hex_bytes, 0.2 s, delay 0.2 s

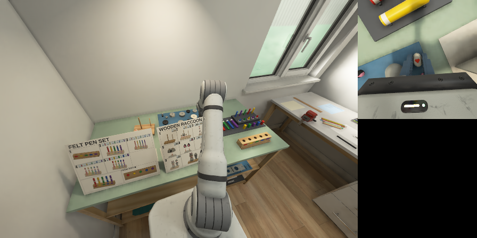R 221 730 688, 25 97 -2, -7 0 -100, 21. Base. Camera 755, 0 68 73, 100 0 0

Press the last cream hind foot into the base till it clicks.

7C581A68381B803776E48800800800
